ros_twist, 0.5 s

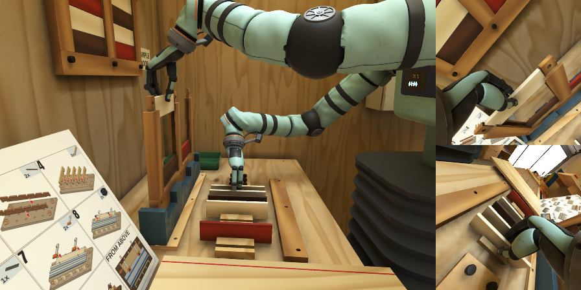R 462 -151 45, 0 0 -100, 0 100 0, 16, tips 13 25 105, 17 53 105, 4 53 105. L 632 -33 311, -2 -4 -100, -100 4 2, 3, tips 13 -32 105, 19 -49 106, 4 -48 104. Base. Camera 451 593 353, 9 -97 -24, -100 -9 -1

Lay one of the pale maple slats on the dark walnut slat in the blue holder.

right_twist: {linear: {x: 0.000, y: 0.000, z: 0.000}, angular: {x: 0.00, y: 0.00, z: 0.00}}
right_gripper: {position: 0.015}
right_thumb: {thumb_x: 0.000, thumb_y: 0.000, thumb_z: 0.000}
right_index: {index_x: 0.000, index_y: 0.000, index_z: 0.000}
right_middle: {middle_x: 0.000, middle_y: 0.000, middle_z: 0.000}
left_twist: {linear: {x: 0.000, y: 0.000, z: -0.186}, angular: {x: 0.00, y: 0.00, z: 0.00}}
left_gripper: {position: 0.000}
left_thumb: {thumb_x: 0.000, thumb_y: 0.000, thumb_z: 0.000}
left_index: {index_x: 0.000, index_y: 0.000, index_z: 0.000}
left_middle: {middle_x: 0.000, middle_y: 0.000, middle_z: 0.000}
cmd_vel: {linear: {x: 0.000, y: 0.000}, angular: {z: 0.000}}
